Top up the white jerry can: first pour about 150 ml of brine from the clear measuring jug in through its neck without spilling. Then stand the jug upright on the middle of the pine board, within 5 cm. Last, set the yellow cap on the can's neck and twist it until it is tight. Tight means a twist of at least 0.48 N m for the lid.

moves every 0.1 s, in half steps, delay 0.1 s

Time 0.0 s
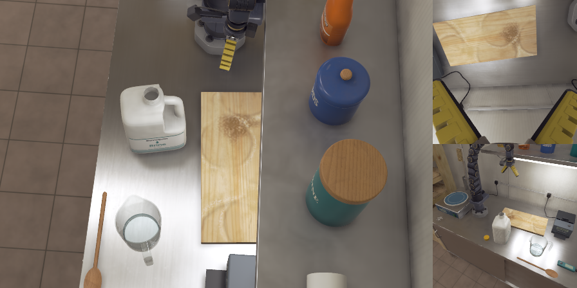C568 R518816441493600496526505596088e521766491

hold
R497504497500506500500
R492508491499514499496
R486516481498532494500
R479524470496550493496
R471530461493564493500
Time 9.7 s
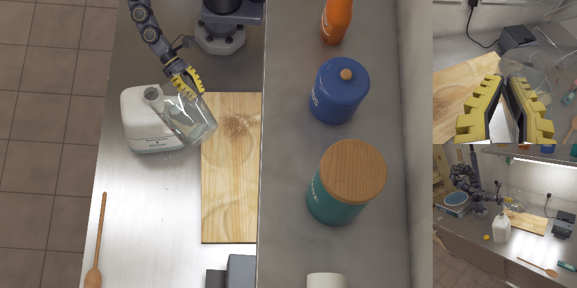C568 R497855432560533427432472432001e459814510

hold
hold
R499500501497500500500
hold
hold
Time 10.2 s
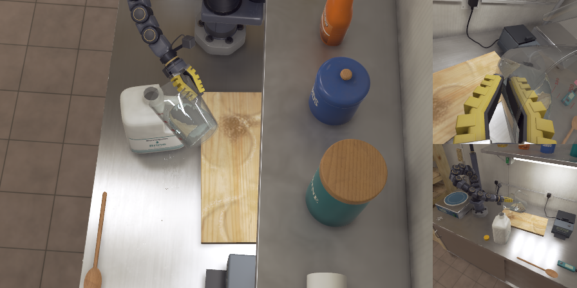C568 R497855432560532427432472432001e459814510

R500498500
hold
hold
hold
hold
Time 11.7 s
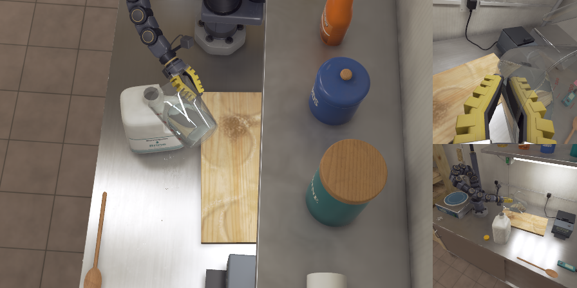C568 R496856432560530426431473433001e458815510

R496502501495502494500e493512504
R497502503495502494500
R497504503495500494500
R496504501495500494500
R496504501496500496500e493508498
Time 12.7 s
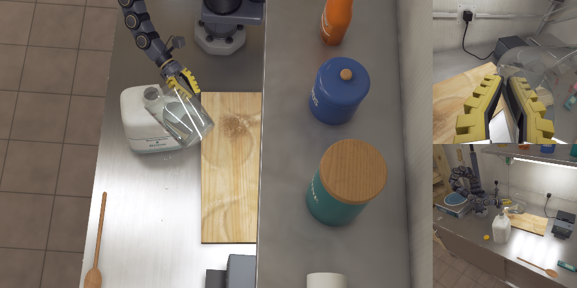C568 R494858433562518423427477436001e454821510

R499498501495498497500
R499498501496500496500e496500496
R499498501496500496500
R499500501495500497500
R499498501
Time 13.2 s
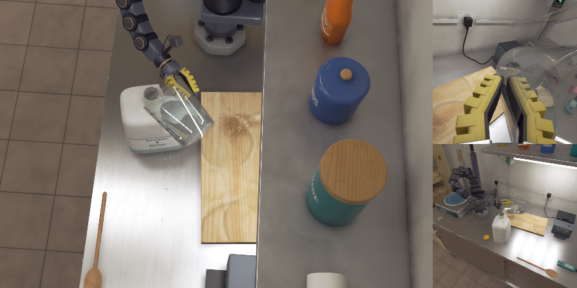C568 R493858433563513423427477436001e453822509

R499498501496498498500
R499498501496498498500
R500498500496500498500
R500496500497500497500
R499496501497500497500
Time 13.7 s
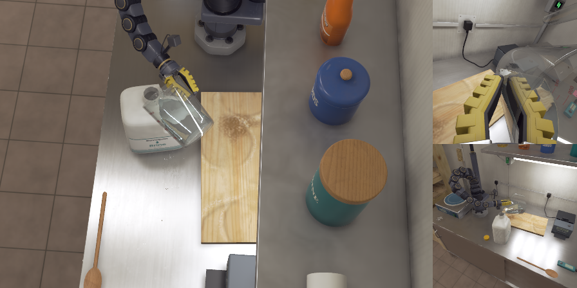C568 R493858433564510424427477436001e453823509

R499498501496500498500
R500498500496498498500
R500498500496498498500
R500498500496500498500
R500498500496500498500
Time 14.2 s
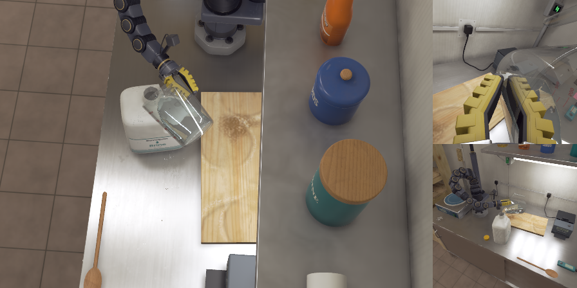C568 R493858434565507424427478436001e452825509

R499498501
R499498501497500500500
R500498500496500498500
R500498500
R500498500497498497500
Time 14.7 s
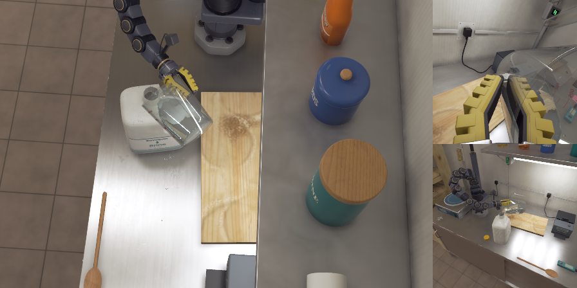C568 R493858434565504424426478436001e452826510

Re498494491
R500498500496500498500
hold
Re500494494
hold
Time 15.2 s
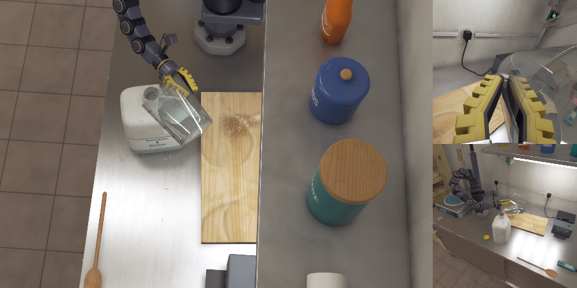C568 R493857434565502424426478436001e451825508

hold
hold
R500498500
hold
hold
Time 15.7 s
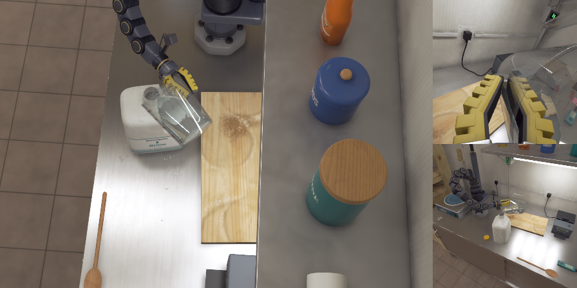C568 R493857434565502424426478436001e451824508

hold
hold
hold
hold
hold
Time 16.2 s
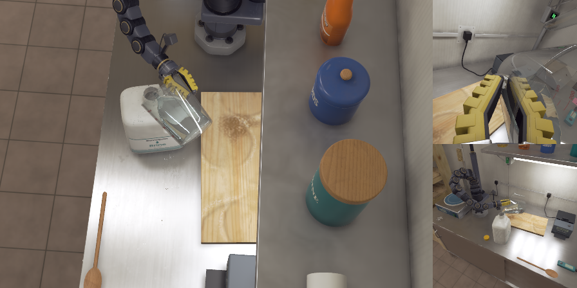C568 R493857434565502424426478436001e451824508

hold
R500498500497498500500
hold
hold
R500498500497500500500
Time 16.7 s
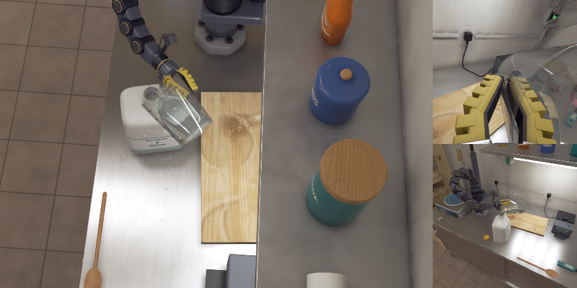C568 R493857434566502425427478436001e451824507

R497498500496500498500
hold
R500498500496500498500
hold
R500498500
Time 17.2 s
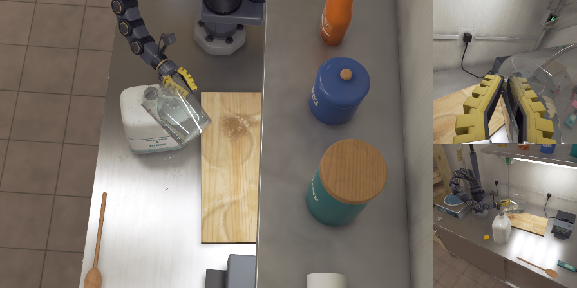C568 R492857434566499425426477436001e451826507

R499498499497498500500
R499496499496498498500
R499496501496500498500
R499498501496500498500
R500498500
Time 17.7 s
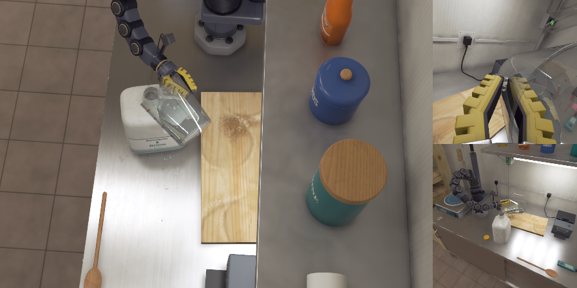C568 R492857434566497425427477436001e450826507

R500496500497500500500
R500496500496500498500
hold
R500498500
R500498500496500498500
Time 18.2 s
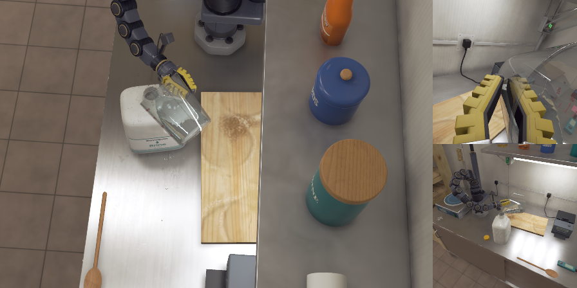C568 R492856434566495425426477436001e450827507

R499498501
hold
R499496499497500500500
R500496500496500498500
hold
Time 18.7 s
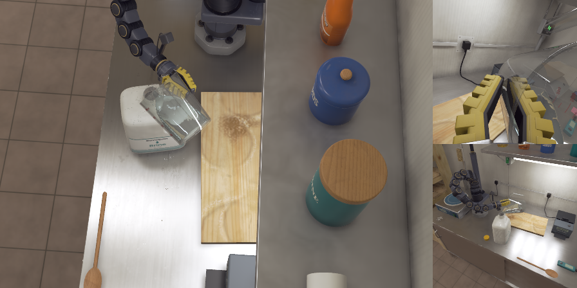C568 R492856434566492426426477437001e450828507

R499498501497500497500
hold
R499496499497498500500
R500496500497498500500
R500498500496500498500
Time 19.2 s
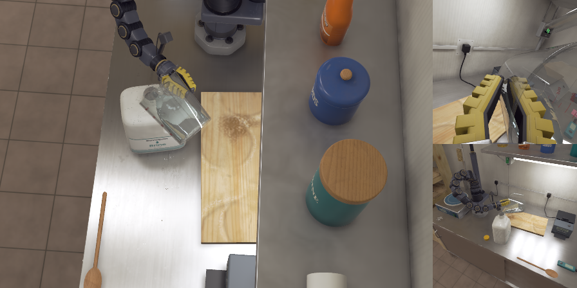C568 R492855434567490426426477436001e449829507

hold
R500498500496500498500
R500496500
hold
R499498501497500497500
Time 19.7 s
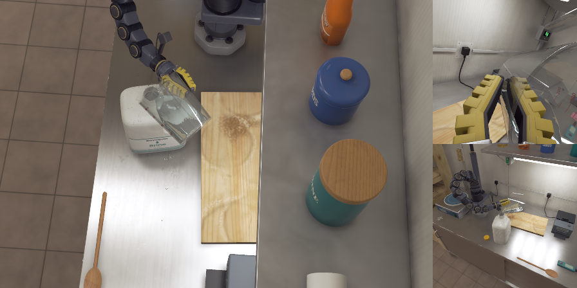C568 R492855434566488426426477437001e449830507

R499498501
R500498500497500500500
R500498500497498500500
R500498500496498498500
R500498500
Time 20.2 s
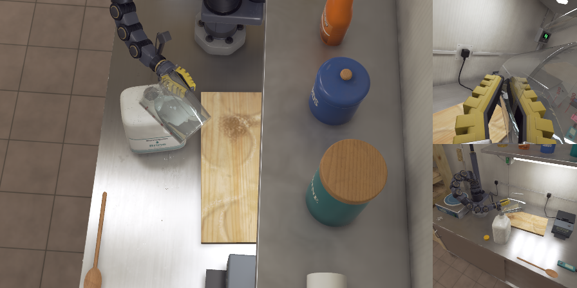C568 R492855434567485427426478437001e449831507

R499498501497500500500e498496494
Re498492491
R499498499497500497500
hold
R500498500496500498500
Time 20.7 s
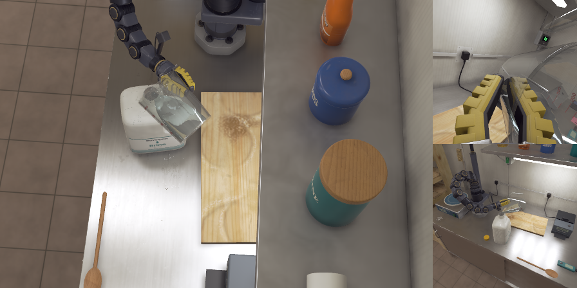C568 R491854434567483427426478437001e448830505

hold
R501498501
R500496503499500499500
R499496501496500498500
R500498500496500498500
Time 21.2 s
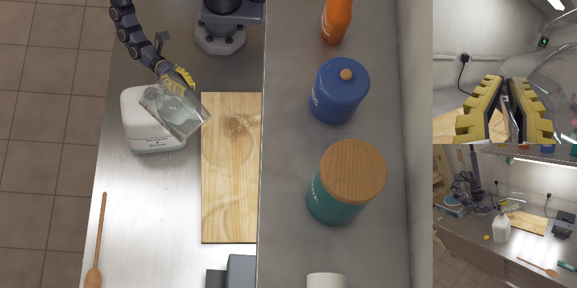C568 R491854434566481428425478437001e448831506

hold
R500498500
hold
R500498500499500499500
hold
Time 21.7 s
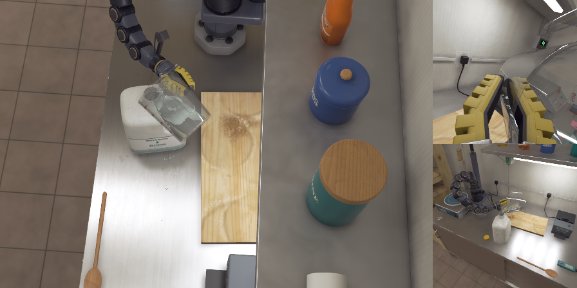C568 R491854434566480428425478437001e448832506

hold
hold
R500500500500498503500
R501504499502498506500
R503506497505498509500
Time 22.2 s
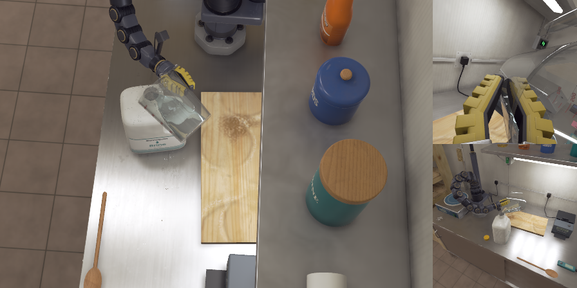C568 R491854434567481428426478437001e448831505

R504506499505498512500
R504506499505498512500
R501506499508500512500
R503506497508500512500
R504506499508498512500
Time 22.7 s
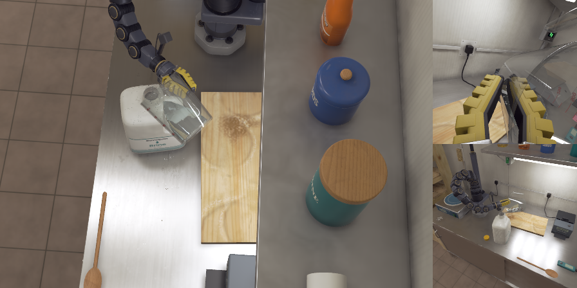C568 R492856434569493428429475434001e450825504

R506506498509498513500
R506504495510498515500
R507504493513500515500
R507504493516500518500
R508502491517500519500
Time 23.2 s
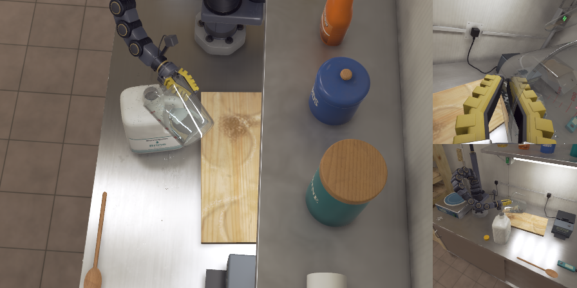C568 R494858433570511429433474430001e454816502

R509500489517500519500
R513504488520500522500
R518504484523500525500
R521504481524500527500
R521506481524500527500
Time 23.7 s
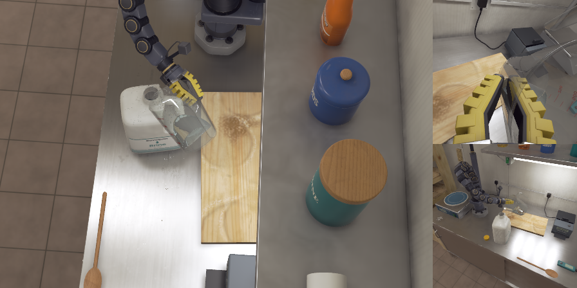C568 R498859429565539435439474425001e466801494

R525512486524496527500
R532520488524490527500
R539530492521486527500
R543538497517482525500
R547544501516476524500
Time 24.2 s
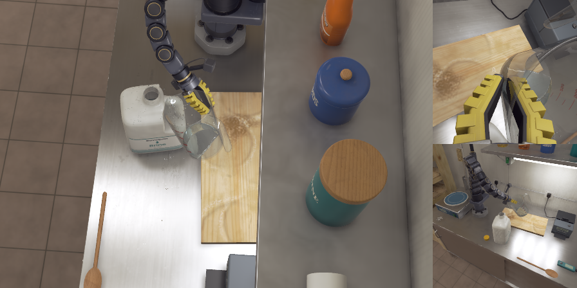C568 R506864426555568451452478415000e485793480

R548548503516474524500
R551552503514474522500
R551552503511474522500
R549556504511474522500
R546564504513474521500
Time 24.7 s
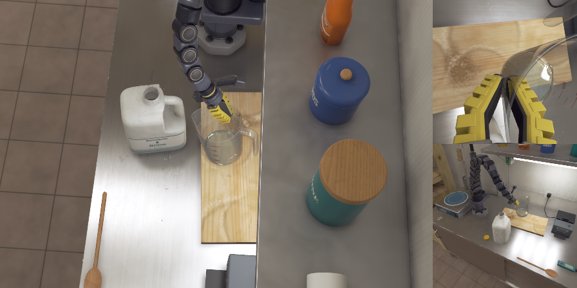C568 R520879427548584475479483404000e503797465

R538572504512478516500
R531574505508484515500
R521570503505490509500
R513564502501494504500
R506548500500498503500
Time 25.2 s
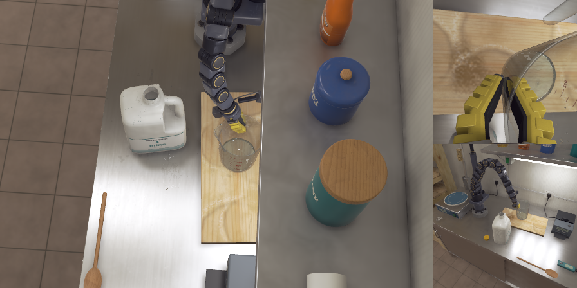C568 R528898427539592490497490401000e511809453

R504528502501498501500
R501510499
R500502500
hold
hold
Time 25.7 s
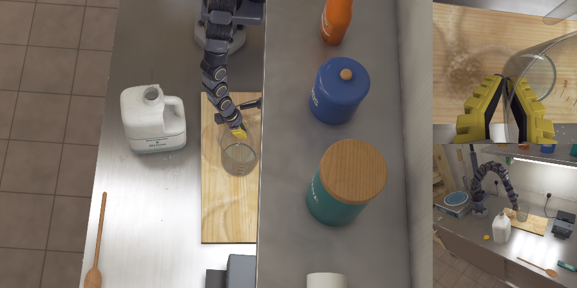C568 R529904428538592491499491400000e511812451

hold
R500502500
R500506500
R500510500
R500510500
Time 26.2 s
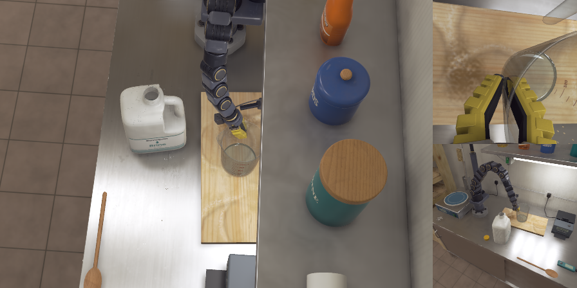C568 R529905428538592491498491400000e510814450

R500508500
R500508500
R500510500
R500498500
hold
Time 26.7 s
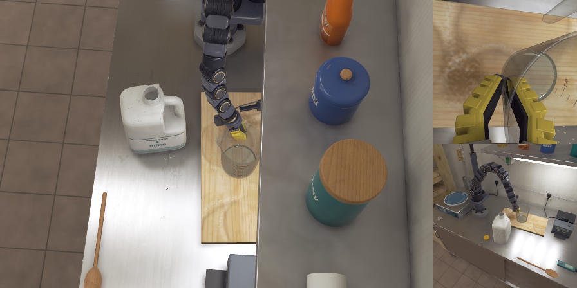C568 R529907427538592491498491400000e510815450

hold
hold
hold
hold
R501500501500500500534
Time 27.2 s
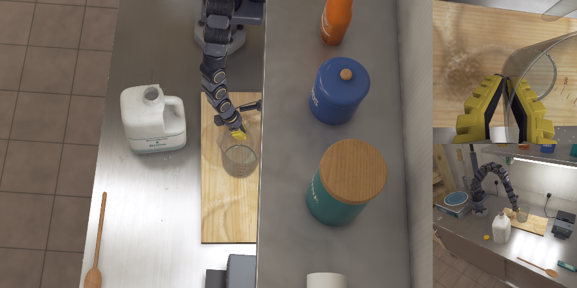C568 R529907427538592491498491400000e510815450

hold
hold
hold
hold
hold
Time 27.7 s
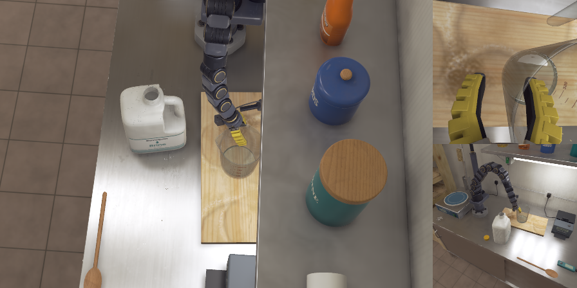C568 R529906428538592491499491400042e510814450

hold
hold
R501500499507512502494
R501500499514522504488
R500502497512520505500
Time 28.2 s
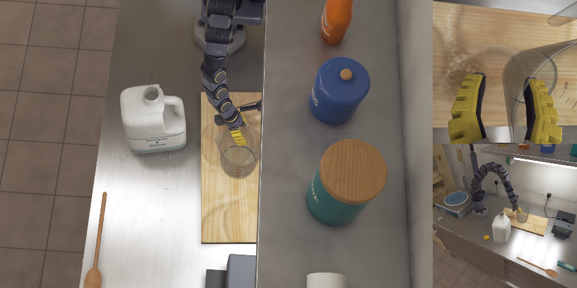C568 R530906428537593492493495400035e513814449

R502504496508516503500
R500504497
hold
R500500500500500500500
R501500499500500500468
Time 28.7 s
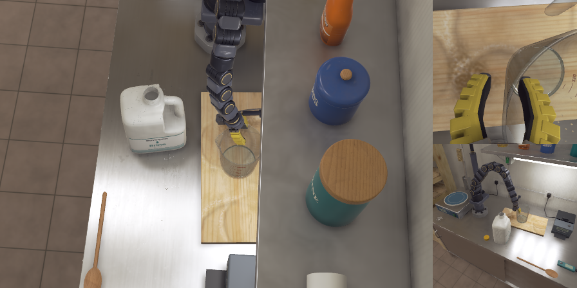C568 R530907427534594494484500401032e516815449

hold
hold
hold
hold
hold
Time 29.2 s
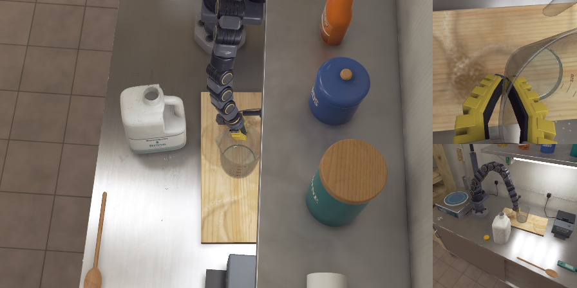C568 R530907427534594494484499401001e516814449

hold
hold
R499498501501502499500
R496490501501506499500
R493476498500508500500
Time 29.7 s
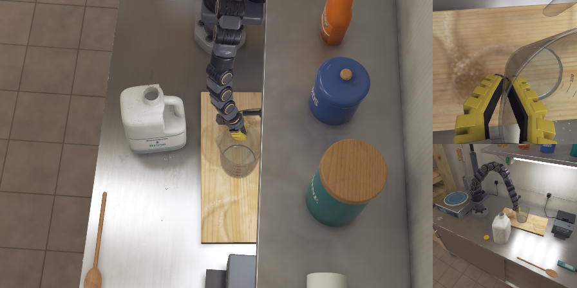C568 R530906427534594494483500402000e515814449

R492464499500512500500
R487450498500516500500
R482436497497520500500
R473424497495524497500
R465418496491526492500
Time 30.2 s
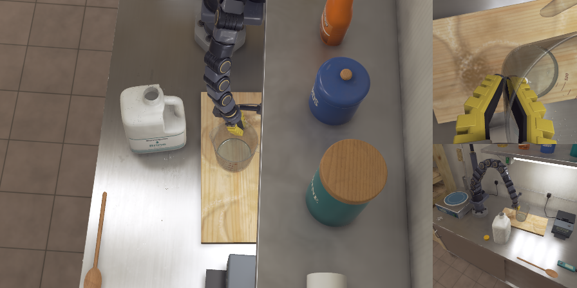C568 R526894427533594488468500405000e515803458

R458420495485526489500
R452424494481526485500
R449432497477524483500
R449436497475520484500
R455444497477518483500
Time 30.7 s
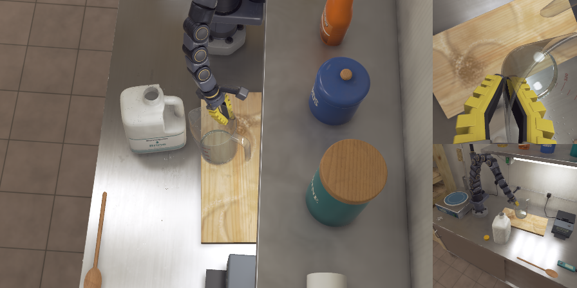C568 R513873426540585465446491417000e500791473

R459452499476516481500
R464458502476512481500
R469464504476508481500
R474470504476506481500
R478476506477506483500
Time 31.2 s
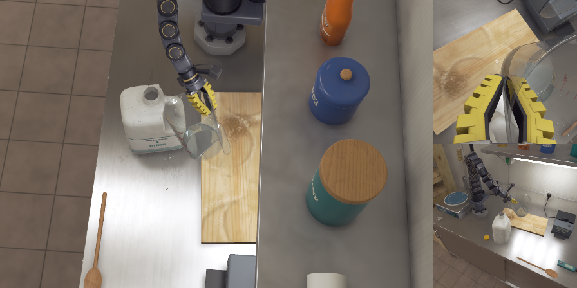C568 R503861426548566443434485427000e481792488

R481480509478504482500
R484484509478500482500
R488486511478500484500
R489488512478500484500
R489488512480498483500
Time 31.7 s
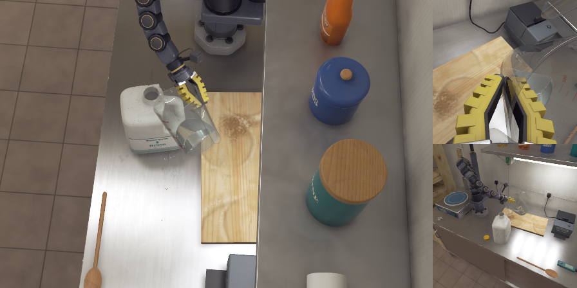C568 R499857428556545430429482432000e467802499

R490490509480498483500
R490490509480500486500
R490490509482500486500e475532520
R491490508485500489500
R493494507488500492500
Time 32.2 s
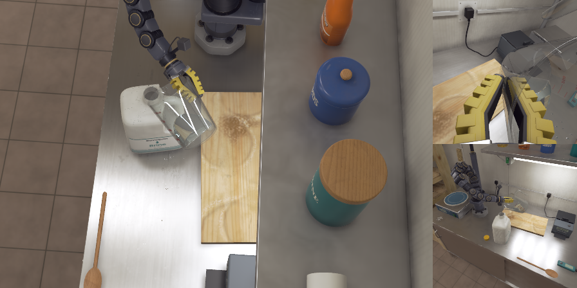C568 R496854431562523425427481434000e459811505

R496496504492500494500
R497498503493500495500
hold
hold
hold
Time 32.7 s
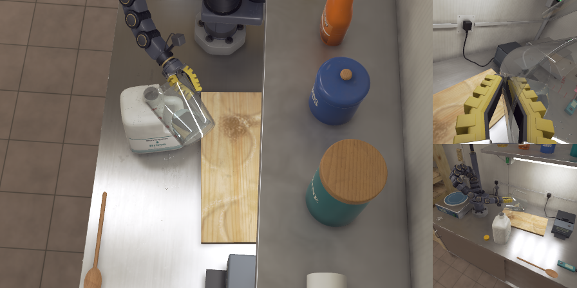C568 R495854432562516423426480436000e457814507

hold
R500500500499498499500
hold
R499500501497500497500
R497500503498500494500
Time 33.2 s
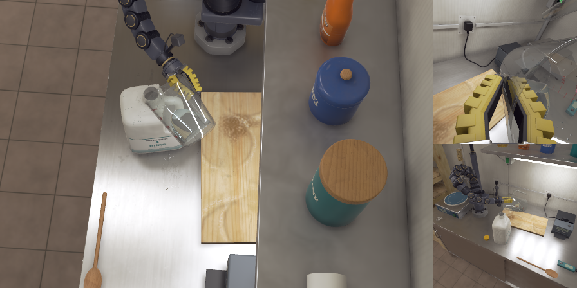C568 R495854432563515424427480435000e456815507

R496500504496498493500
R496502504495498494500
R496502504495498494500
R497502503496498493500
R497502503496498493500
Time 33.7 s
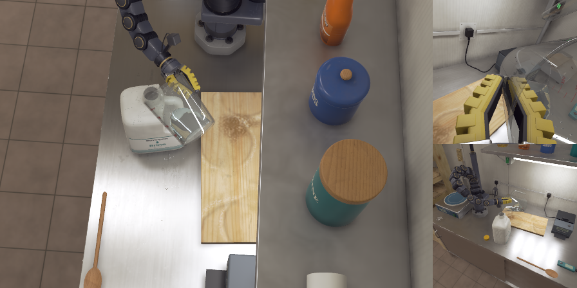C568 R494854433565508425426483435000e454818507

R496502504496498493500
R496502504496498493500
R497502503498498494500
R497502503498498494500
R498500504498498494500
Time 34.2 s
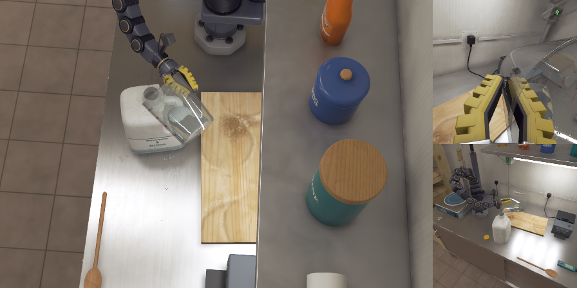C568 R493855433567502426426487434000e452822506

R498498504496500496500
R499498501496500496500
R499500501
R499500501497500497500
R497500503496500498500
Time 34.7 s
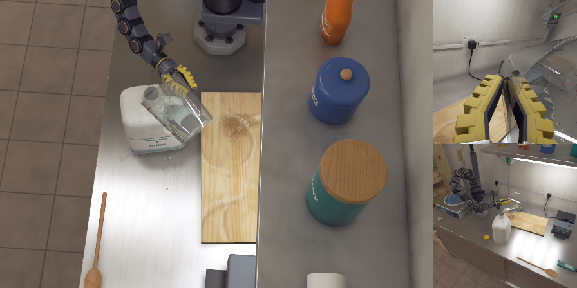C568 R492855434567498426426489434000e451824507

R499500501496500498500
hold
R500498500497500497500
R499498501
R499498501497500500500
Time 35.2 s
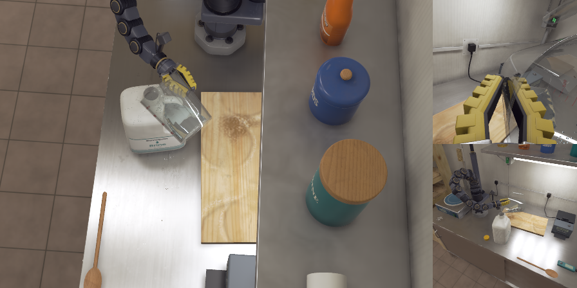C568 R492855435567495426426489434000e450825507

R499498501497500500500
R500498500497500497500
R500498500
R500498500497500500500
R499496501497500500500
